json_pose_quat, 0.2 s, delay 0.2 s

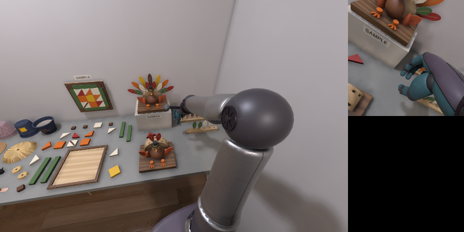R 555 -83 164, 5 10 -99, 99 -15 3, 19, tips 15 30 124, 24 64 125, 6 64 125, -10 40 66, -21 39 59. Base. Head -20 40. Camera 22 125 681, 72 -26 -64, -34 -94 0
{"arm": {"position": [0.555, -0.083, 0.164], "rotation": [0.022, -0.758, -0.650, -0.052], "gripper": 0.019, "thumb": [0.015, 0.030, 0.124], "index": [0.024, 0.064, 0.125], "middle": [0.006, 0.064, 0.125], "ring": [-0.010, 0.040, 0.066], "little": [-0.021, 0.039, 0.059]}, "base": [0.000, 0.000, 0.000], "head": [-0.342, 0.697]}

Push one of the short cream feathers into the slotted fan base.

{"arm": {"position": [0.574, -0.199, 0.149], "rotation": [-0.006, -0.762, -0.646, -0.036], "index": [0.024, 0.063, 0.125], "middle": [0.006, 0.063, 0.125]}, "head": [-0.339, 0.699]}
